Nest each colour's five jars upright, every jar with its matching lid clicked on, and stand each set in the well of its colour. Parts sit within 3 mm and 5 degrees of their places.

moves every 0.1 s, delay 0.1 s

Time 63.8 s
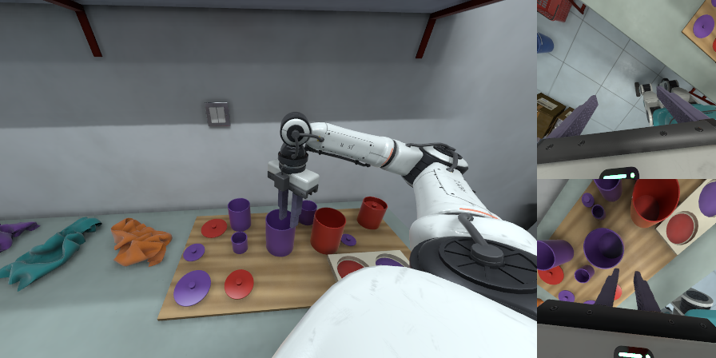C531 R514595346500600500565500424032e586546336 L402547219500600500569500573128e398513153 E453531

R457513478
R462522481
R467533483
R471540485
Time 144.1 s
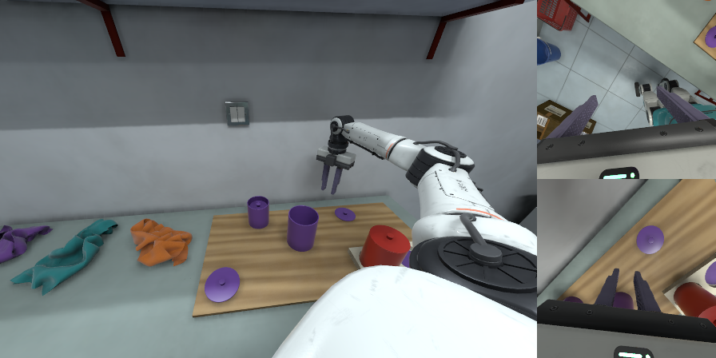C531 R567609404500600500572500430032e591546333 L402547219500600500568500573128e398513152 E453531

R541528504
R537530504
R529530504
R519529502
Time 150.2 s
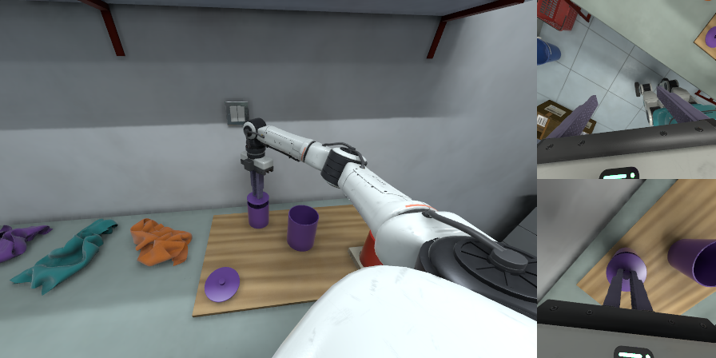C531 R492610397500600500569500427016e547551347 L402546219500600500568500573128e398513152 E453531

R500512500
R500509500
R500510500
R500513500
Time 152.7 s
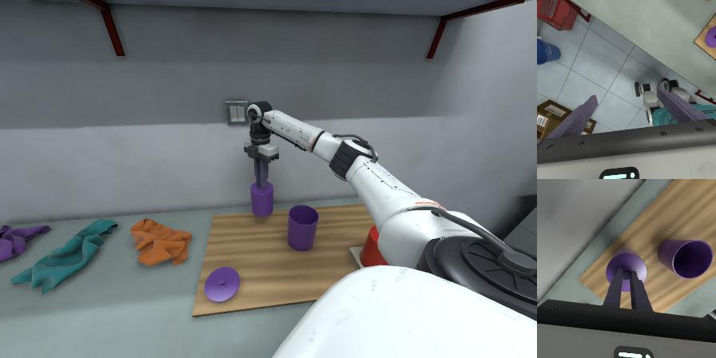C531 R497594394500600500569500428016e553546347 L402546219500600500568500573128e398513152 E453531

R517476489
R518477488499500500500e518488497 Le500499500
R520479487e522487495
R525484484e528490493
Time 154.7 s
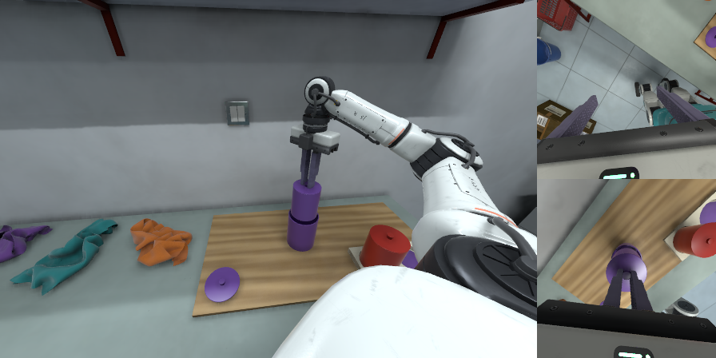C531 R533579371500600500567500426016e591541333 L402546219500600500568500573128e398513152 E453531

R500515500
R500517500
R500518500
R500518500
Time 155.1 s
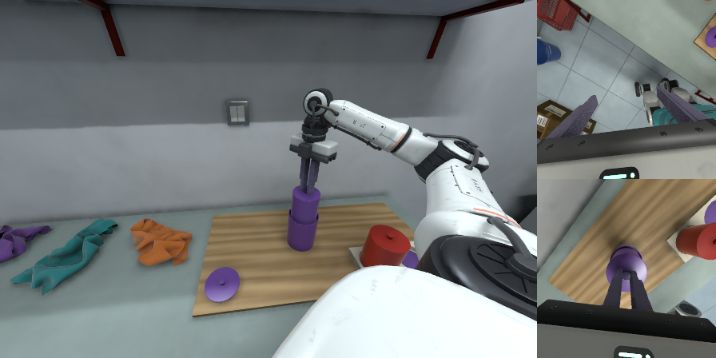C531 R533586371500600500567500426016e593542332 L402546219500600500568500573128e398513152 E453531

R500518500
R500517500
R500517500
R500518500
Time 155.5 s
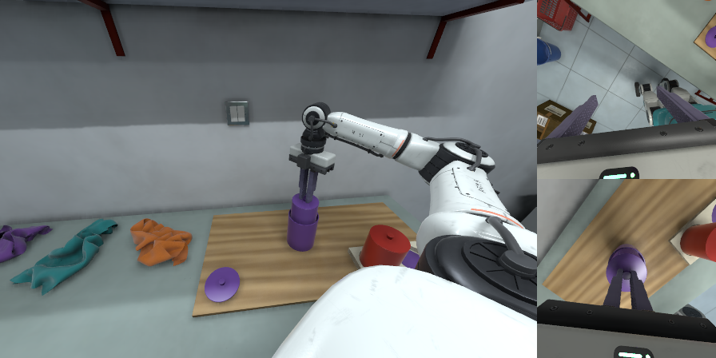C531 R533595371500600500567500426016e595543330 L402546219500600500568500573128e398513152 E453531

R500518500
R500517500
R500517499
R500518499
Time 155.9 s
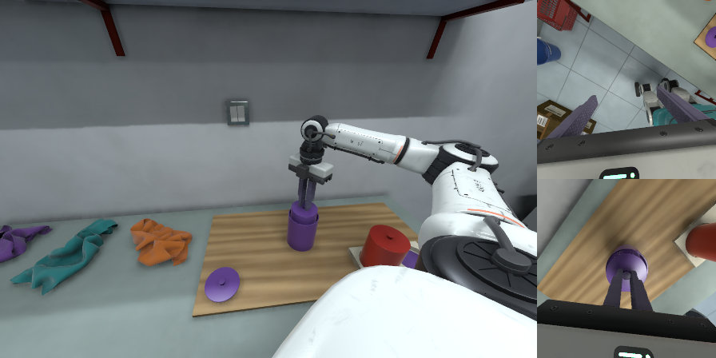C531 R533603371500600500567500426016e595543330 L402546219500600500568500573128e398513152 E453531

R500518500
R500517500
R500516500
R500512500
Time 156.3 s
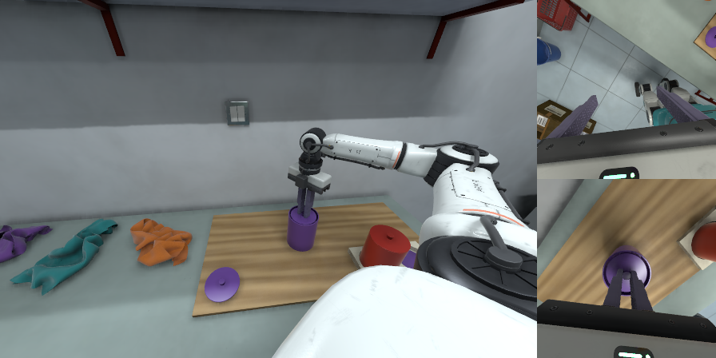C531 R533611371500600500567500426016e596543329 L402546219500600500568500573128e398513152 E453531

R500508500
hold
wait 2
R500501499500500500516
hold
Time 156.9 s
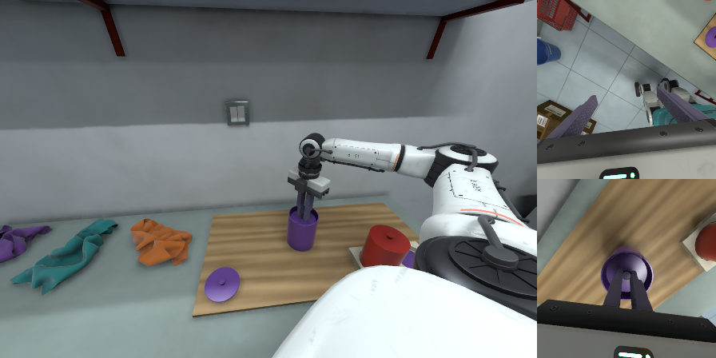C531 R533614371500600500567500426016e596544329 L402546219500600500568500573128e398513152 E453531

hold
hold
R500501500
hold
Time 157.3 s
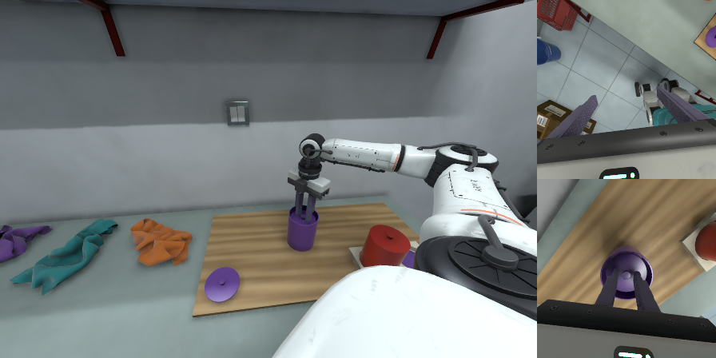C531 R533614371500600500567500426032e596544329 L402546219500600500568500573128e398513153 E453531

hold
hold
R500495500
R500488500
R500477500
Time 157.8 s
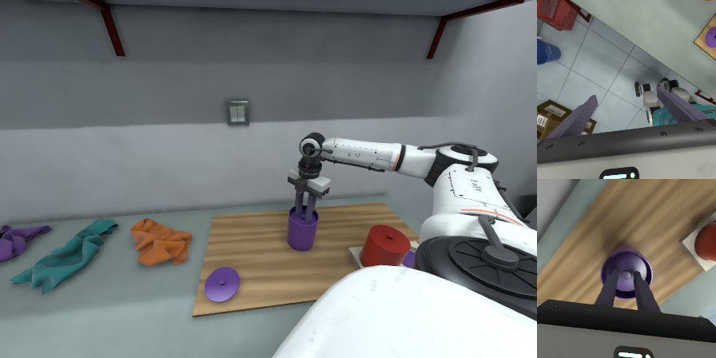C531 R533612371500600500567500426032e596544329 L402546219500600500568500573128e398513152 E453531

R498468499
R492466495
R484469490
R474479483
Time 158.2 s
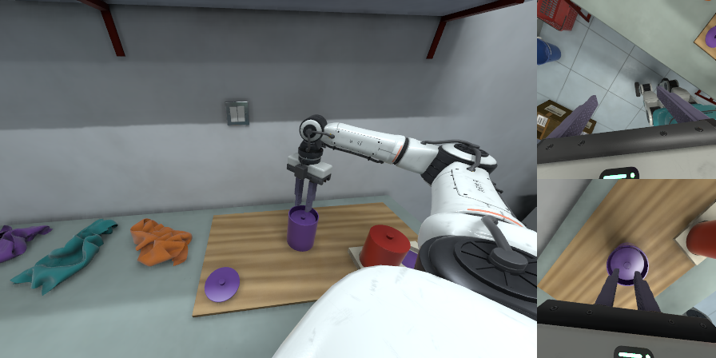C531 R531599370500600500567500426032e595543330 L402546219500600500568500573128e398513153 E453531

R465489478
R460497474e476499516 Le500500499
R457502473
R457507473
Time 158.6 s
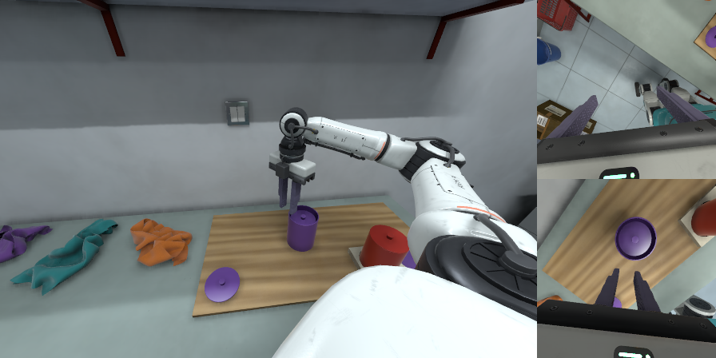C531 R515595360500600500567500426032e587544336 L402547219500600500568500573128e398513152 E453531

R459513473
R461519474
R462524475500501500500
R462526475
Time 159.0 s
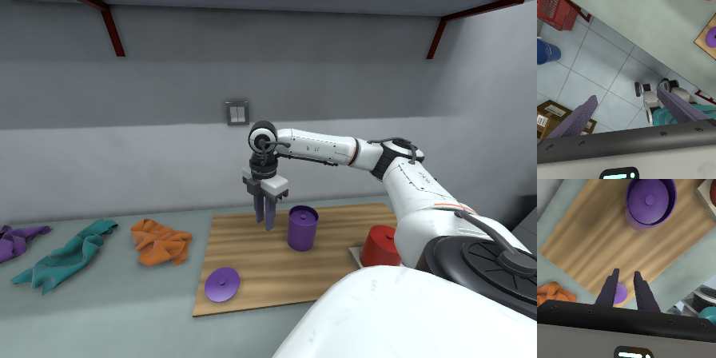C531 R498602349501600500567500426032e573545343 L402547219500600500568500573128e398513152 E453531

R462527476
R462527476e464509506
R463527476
R464528478
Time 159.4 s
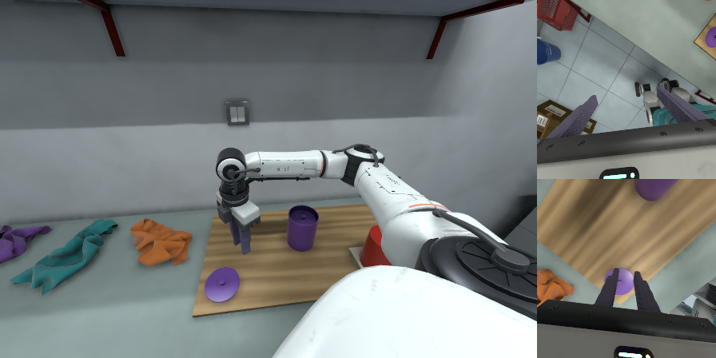C531 R481614338501600500566499425032e557550346 L402547219500600500568500573128e398513152 E453531

R468530480
R476531484
R483529489
R491523494
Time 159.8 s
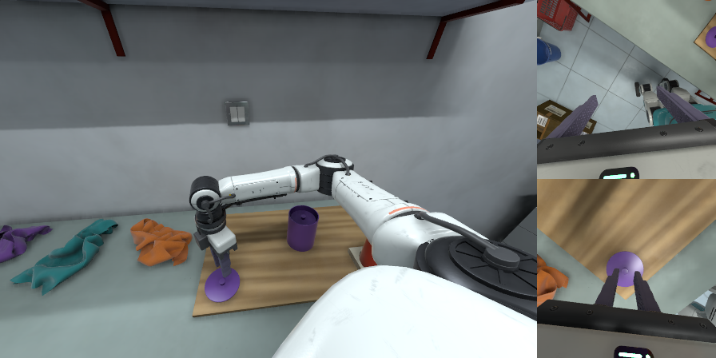C531 R468627330501600500566499425032e542556346 L402547219500600500568500573128e398513153 E453531

R497516498
R500508500500500501500
hold
hold
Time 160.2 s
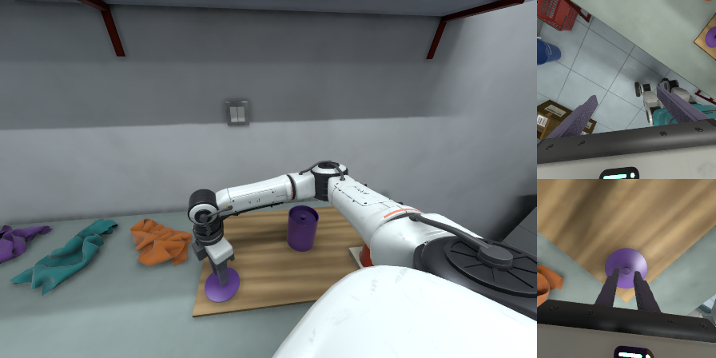C531 R467633329500600500566500425032e539560346 L402547219500600500568500573128e398513152 E453531

hold
R500503500
R500507500
R499512500
R499515501
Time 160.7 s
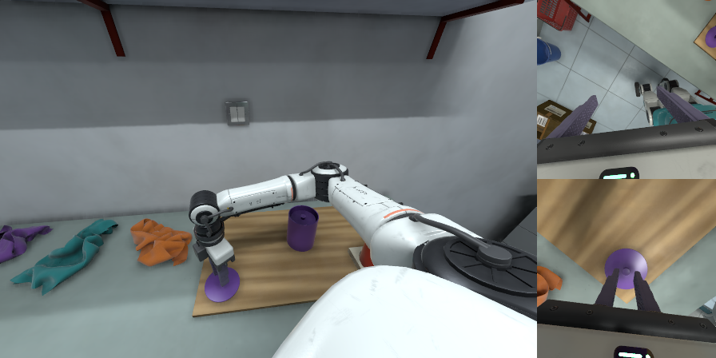C531 R467634329500600500566500425032e540560345 L402547219500600500568500573128e398513152 E453531

R500514501
R500510500
hold
R500501500
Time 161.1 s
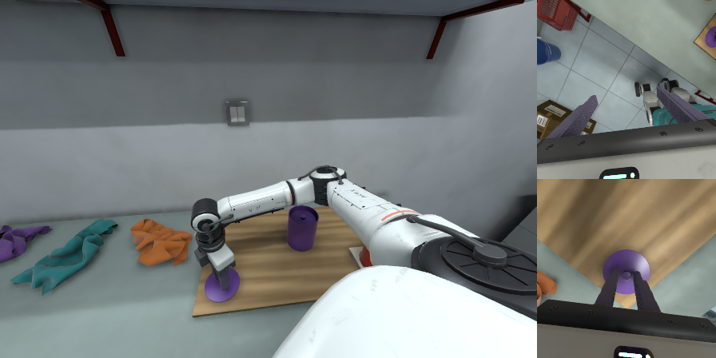C531 R467640329500600500566500425032e539563345 L402547219500600500568500573128e398513152 E453531

hold
hold
R500500500500500500468
hold
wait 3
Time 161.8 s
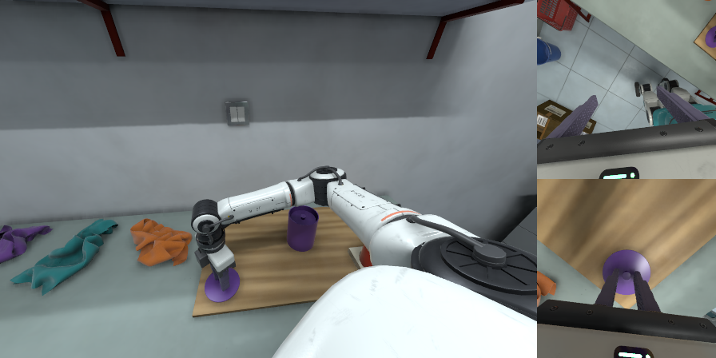C531 R467640329500600500566500425026e539563345 L402547219500600500568500573128e398513152 E453531

hold
R500497500
R501493501
R506486504
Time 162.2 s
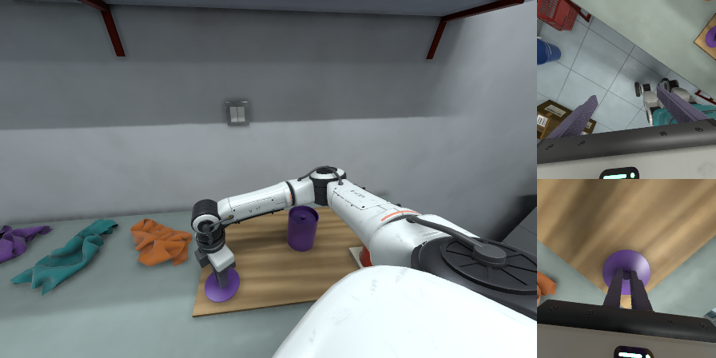C531 R467639329500600500566500425016e540562345 L402547219500600500568500573128e398513152 E453531

R513477508
R521471513
R529468518
R534467522
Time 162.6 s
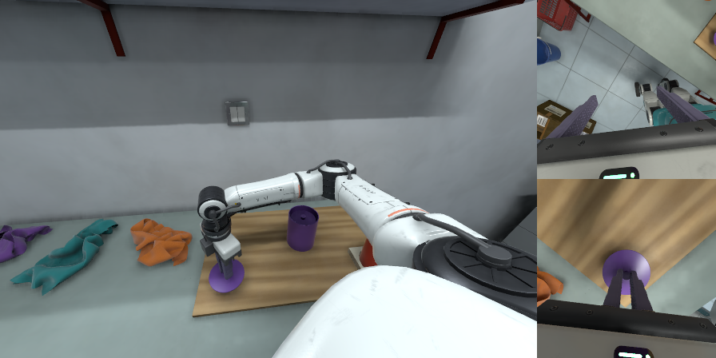C531 R472631333500600500566500425016e546558346 L402547219500600500568500573128e398513152 E453531

R537468523
R538469524
R538469524
R538470524
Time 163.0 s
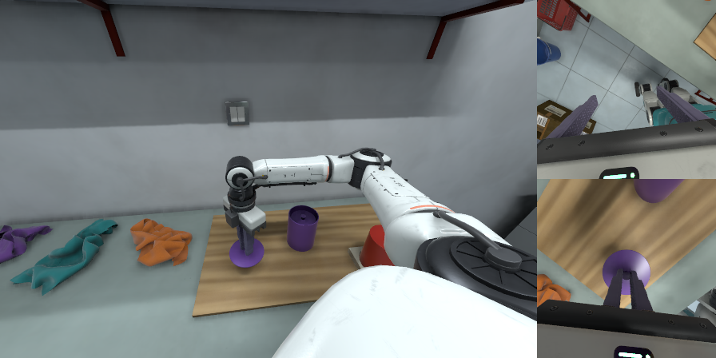C531 R488616343499600500566501425016e563551345 L402547219500600500568500573128e398513152 E453531

R538470525
R539473525
R541476526
R543480527
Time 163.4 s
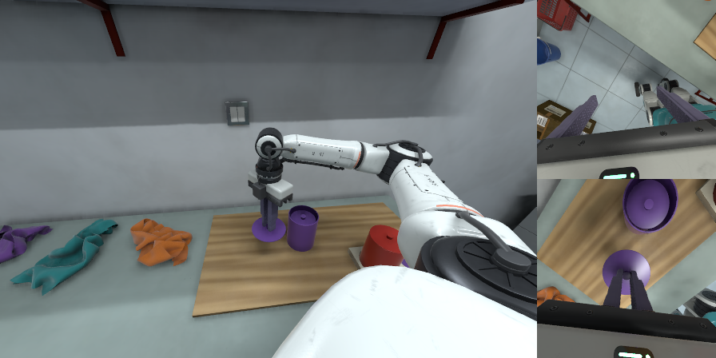C531 R507602355500600500566500425016e582545339 L402547219500600500568500573128e398513152 E453531

R544483528
R542486527
R538488524500499499500
R530491519
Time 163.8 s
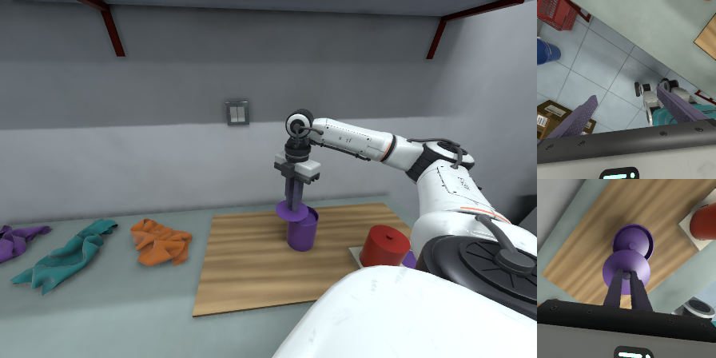C531 R524596365500600500566500425016e590543333 L402547219500600500568500573128e398513152 E453531

R520494513
R511497508
hold
hold
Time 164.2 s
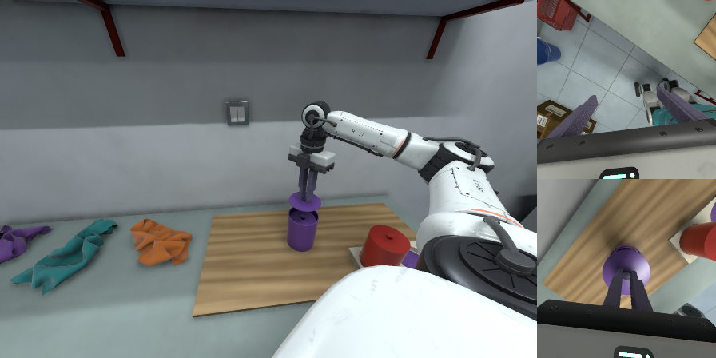C531 R533593371500600499567500426016e594543331 L402547219500600500568500573128e398513152 E453531

R500500500
hold
R500506500
R500518500
R500527500
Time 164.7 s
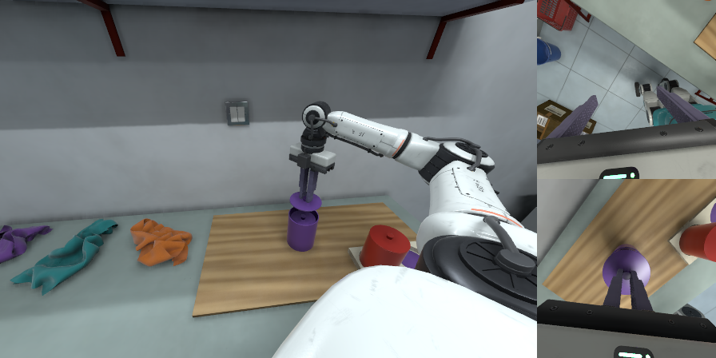C531 R534595371500600500567499426016e595543330 L402547219500600500568500573128e398513153 E453531

R500530500
R500526500
R500517500
R500510500
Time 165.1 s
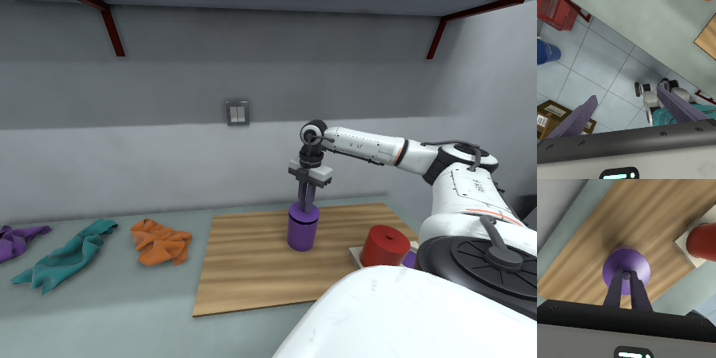C531 R534606371501600499567499426016e595543330 L402547219500600500568500573128e398513152 E453531

R500509500
R500510500
R500514500500500500500
R500515500
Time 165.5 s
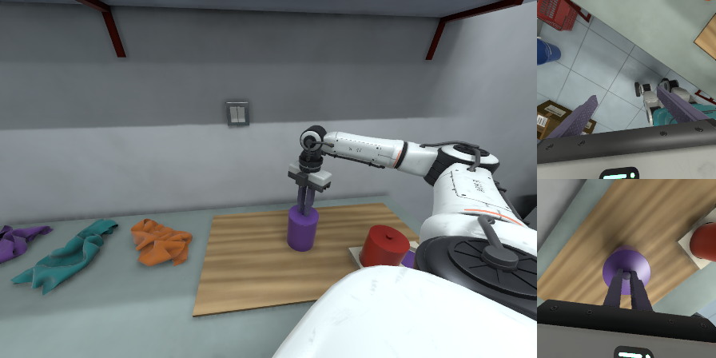C531 R534608372500600500567500426016e596543330 L402547219500600500568500573128e398513153 E453531

hold
R501509500
R501501500
R500492500
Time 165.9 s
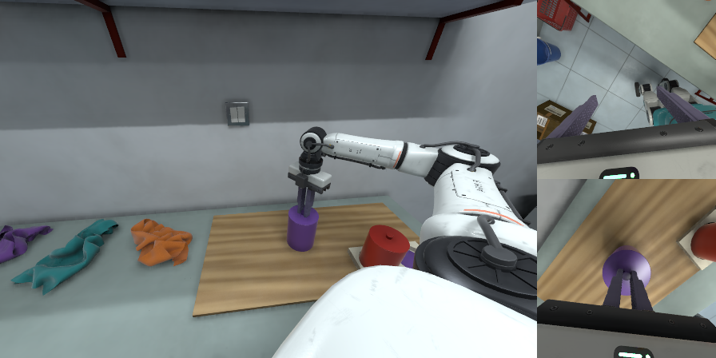C531 R533609372500600501567501426016e596543330 L402547219500600500568500573128e398513153 E453531

R500482500
R500475500
R500474499
R499474500
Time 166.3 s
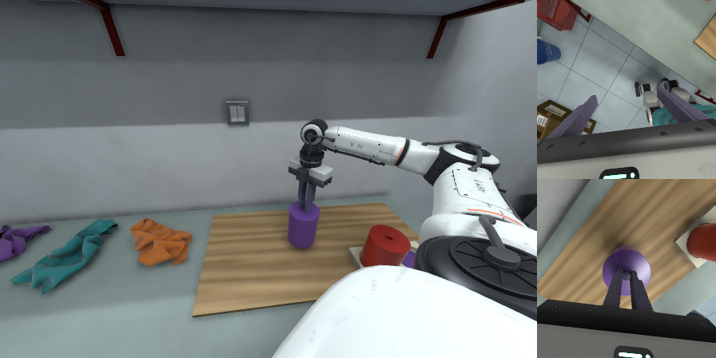C531 R534603371500600500567500426016e596543329 L402546219500600500568500573128e398513152 E453531

R499475500
R500480500
hold
hold
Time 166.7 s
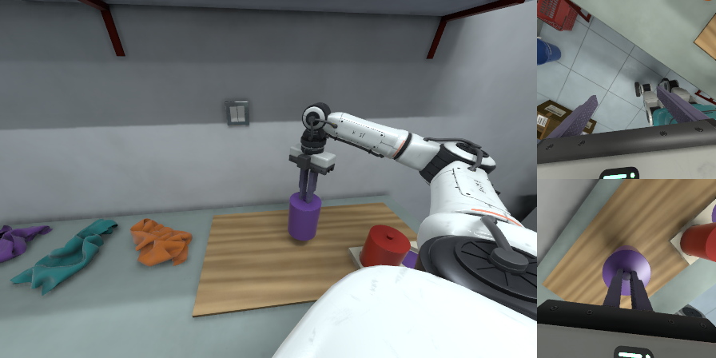C531 R534592371500600500567500426016e594543330 L402546219500600500568500573128e398513152 E453531

hold
R500499500
hold
R504498502
R510498506
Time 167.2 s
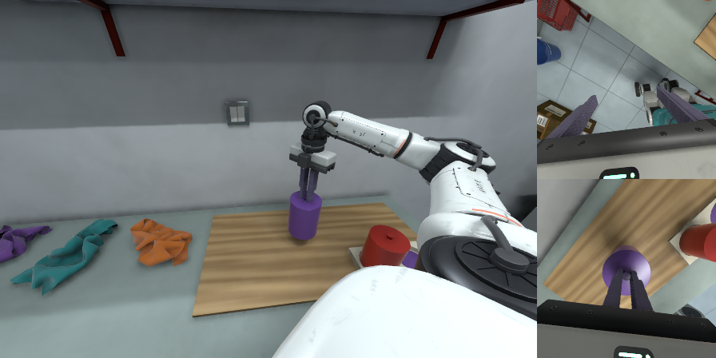C531 R534593371500600500567500426016e594543330 L402546219500600500568500573128e398513152 E453531

R520497512
R529496518
R538495521500501500500
R545495522
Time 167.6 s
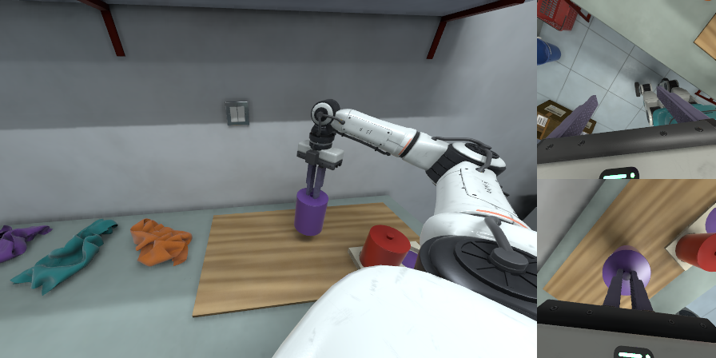C531 R542592376500600500567500426016e597542328 L402547219500600500568500573128e398513152 E453531

R549495520
R550495516
R551495511
R551495507
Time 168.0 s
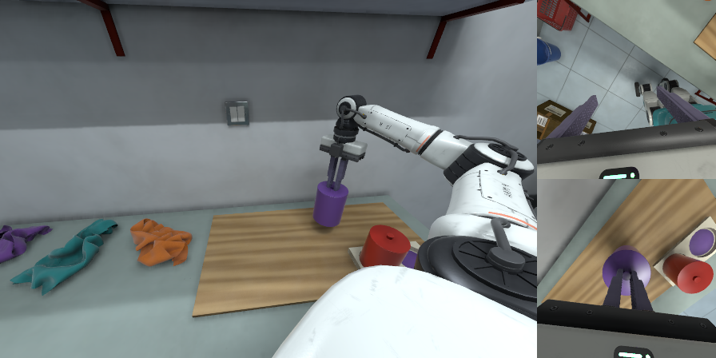C531 R563590385499600500567500425016e602541323 L402546219500600500568500573128e398513152 E453531

R551496501
R551498495e516499480
R550501487500501499500
R547505481
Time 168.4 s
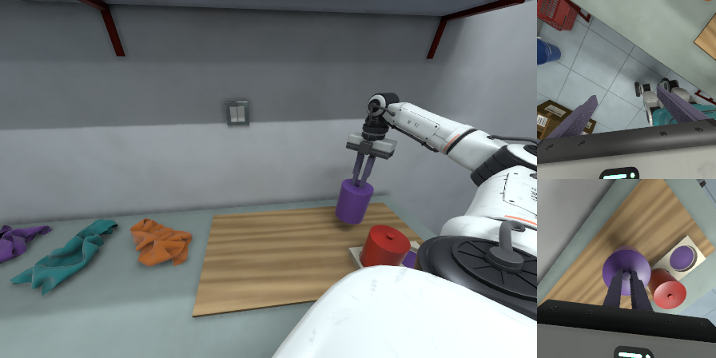C531 R588589384500600500566500425016e610539313 L402547219500600500568500573128e398513152 E453531

R545507475
R542508471e518498465
R538509466500501500500e517501463
R535509463e515501461
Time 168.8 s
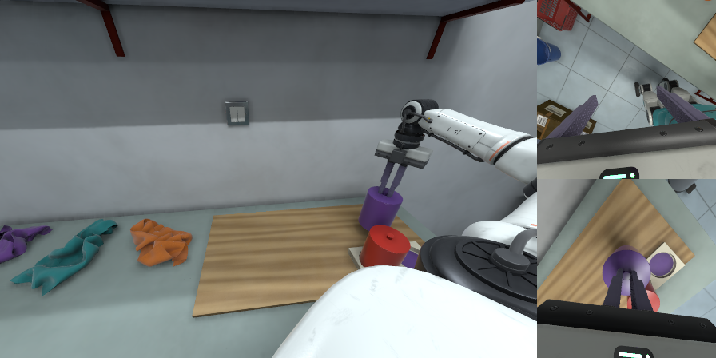C531 R605592375500600500566500425016e617538301 L402547219500600500568500573128e398513152 E453531

R533509460e513501458
R530509459e510502459
R524508462e507502463
R519507467e504502470
